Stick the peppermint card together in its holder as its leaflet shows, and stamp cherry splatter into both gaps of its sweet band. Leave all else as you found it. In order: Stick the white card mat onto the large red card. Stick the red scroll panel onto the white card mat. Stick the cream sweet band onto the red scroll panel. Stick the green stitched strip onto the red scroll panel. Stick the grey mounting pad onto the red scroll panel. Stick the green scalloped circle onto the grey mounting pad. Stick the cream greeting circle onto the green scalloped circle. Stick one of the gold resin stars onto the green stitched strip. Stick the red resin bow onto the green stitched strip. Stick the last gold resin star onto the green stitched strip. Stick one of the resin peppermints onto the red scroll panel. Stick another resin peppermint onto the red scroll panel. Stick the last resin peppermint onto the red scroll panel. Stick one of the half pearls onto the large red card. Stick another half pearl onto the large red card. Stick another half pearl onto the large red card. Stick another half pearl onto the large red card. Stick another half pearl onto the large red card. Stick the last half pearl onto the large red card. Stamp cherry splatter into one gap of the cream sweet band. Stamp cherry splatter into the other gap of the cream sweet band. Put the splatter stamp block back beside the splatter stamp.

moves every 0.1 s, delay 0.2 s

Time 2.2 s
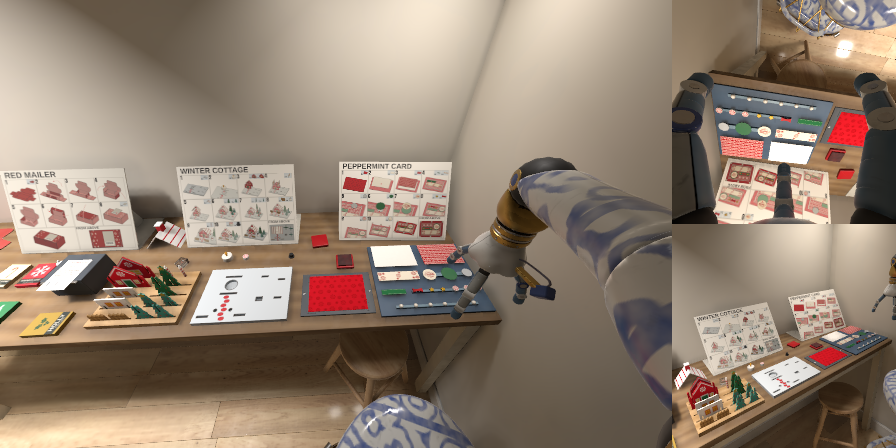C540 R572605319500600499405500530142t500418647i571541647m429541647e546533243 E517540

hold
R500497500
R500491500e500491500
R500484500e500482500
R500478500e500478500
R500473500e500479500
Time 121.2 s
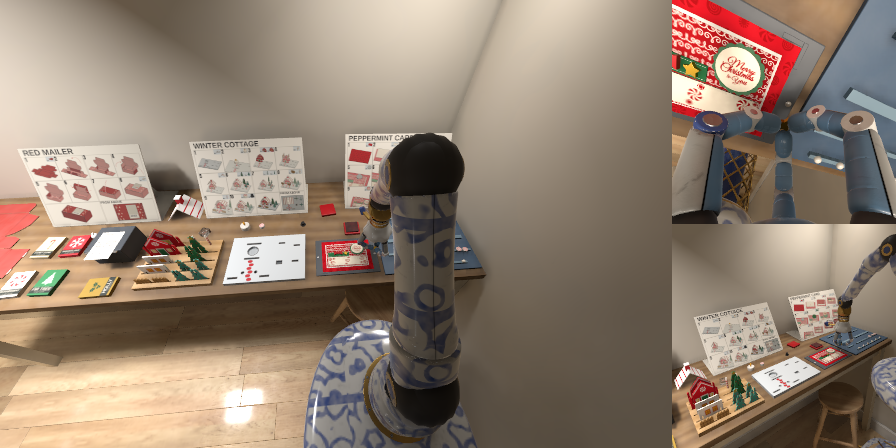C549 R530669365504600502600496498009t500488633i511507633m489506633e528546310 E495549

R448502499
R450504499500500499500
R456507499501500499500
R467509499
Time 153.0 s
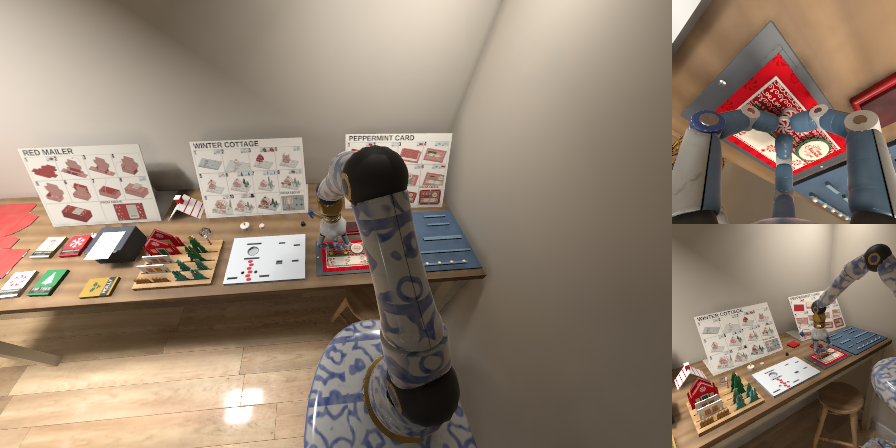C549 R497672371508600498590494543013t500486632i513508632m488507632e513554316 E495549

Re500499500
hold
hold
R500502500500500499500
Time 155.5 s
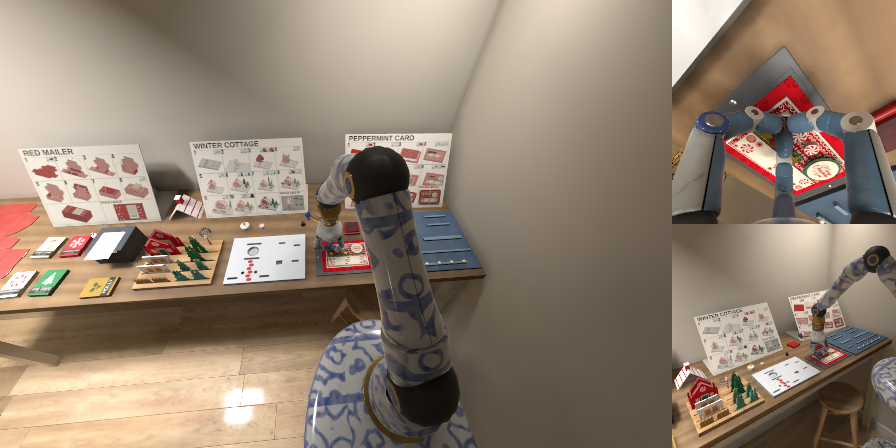C549 R494676371500600500590500543007t500490632i510506632m490506633e515555318 E495549

R500504500i496497500m504498500
Rt500504497i495497496m505497496
Rt500511491i486491487m515491487
Rt500517485i478487477m522487477
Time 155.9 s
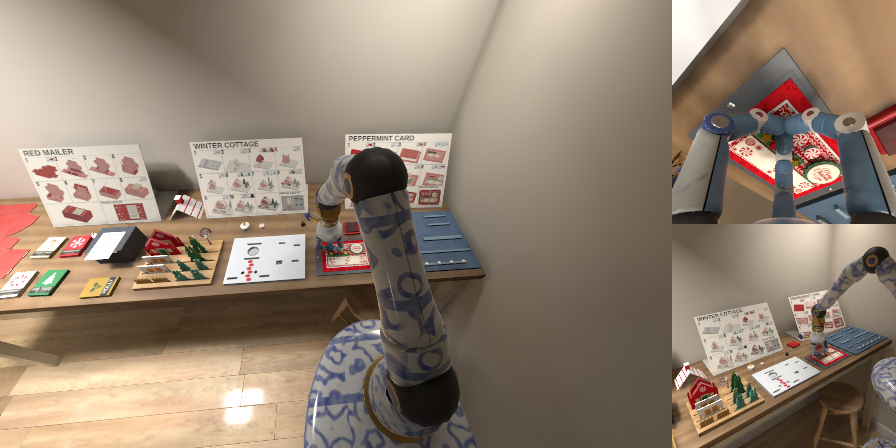C549 R494677371500600500590500543000t500493633i507504633m493504633e514556319 E495549

Rt500519485i477486476m523487477
Rt500517486
R501503499t500517486m522487478
hold
hold
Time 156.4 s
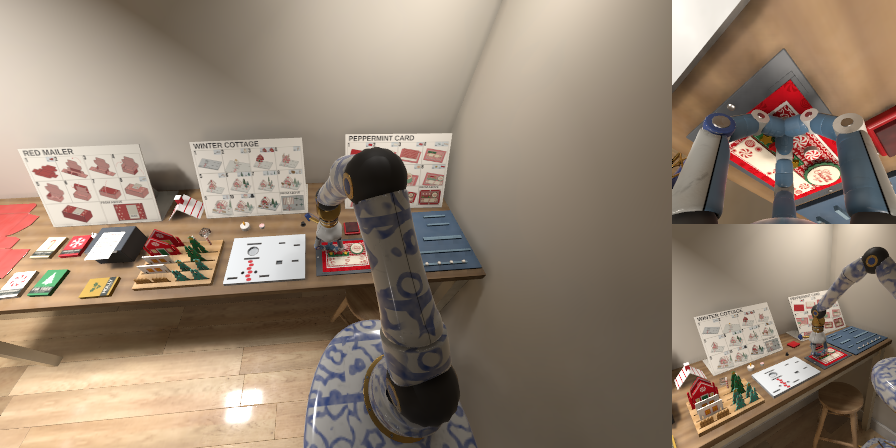C549 R494677371500600500590500543000t500495631i506504631m495503631e514556319 E495549

R501498500
R501493499i479487478
R504486499500499501500t500511491i485491485m516491485
R511483498t500498497i498498495m502499495
R526486497501498500500t500489501i508504500m492504500
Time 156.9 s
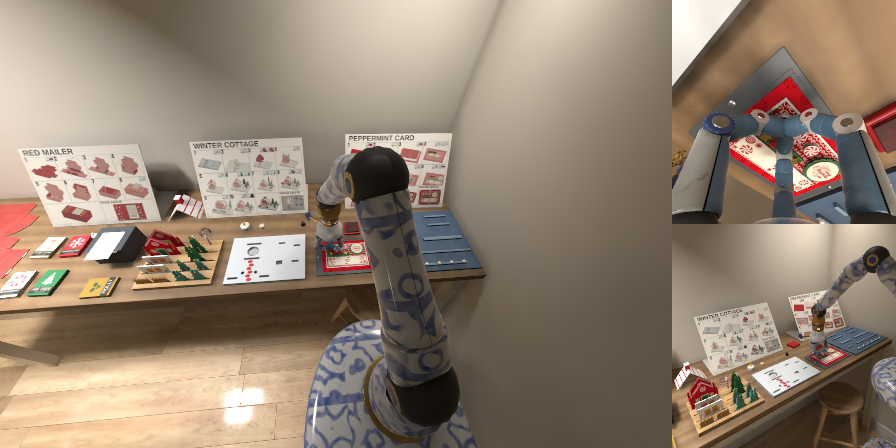C549 R494675371500600500590500543000t500495632i506503632m495503631e515555318 E495549

R539491495t500489502i509505502m491505502
R548495494500498500500
R551498494500498500500t500497501
R552500493500498499500
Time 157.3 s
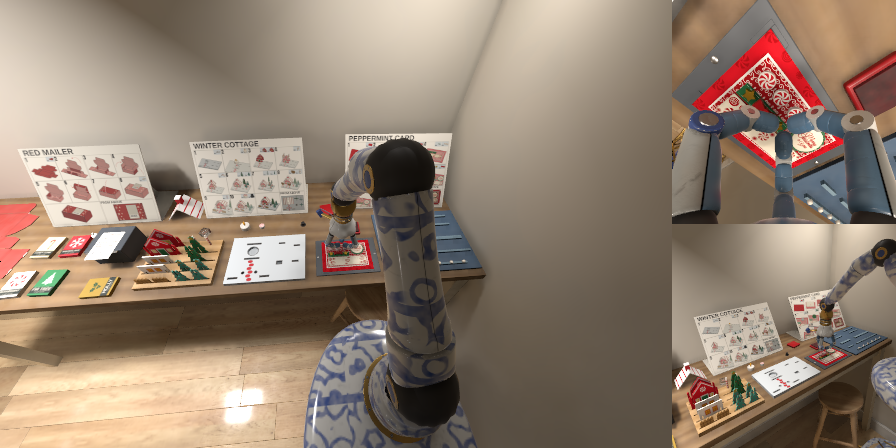C549 R507670369499600501589500545013t500484633i512507632m488507632e521550314 E495549

R552500493501498499500
R552500493501498500500
R552500493500498500500e529497495
R551500493500498499500
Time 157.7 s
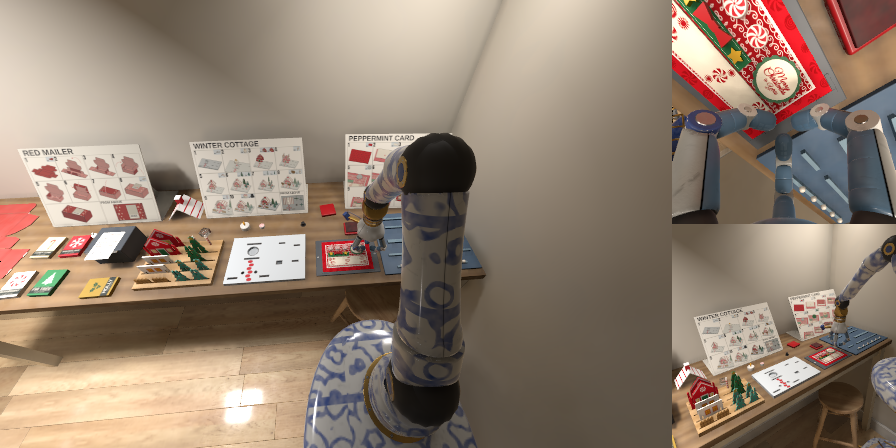C549 R530670367499600503588499548018t500483633i514508633m486508633e532546311 E495549

R551500493500498499500
R551500493501497499500
R552500493
R552500493500498500500
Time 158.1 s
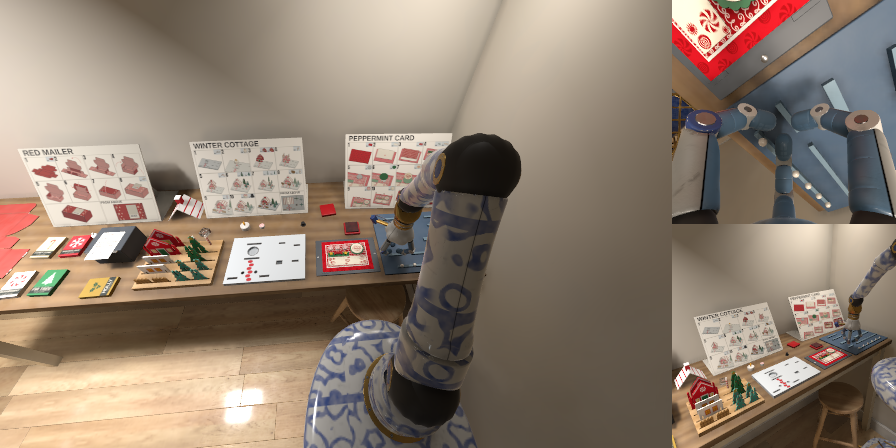C549 R552670364499600503586499551018t500483633i515508633m486508633e544545309 E495549

R552500493500498500500
R552500494501498499500
R551499493501498499500
R551500493501498500500
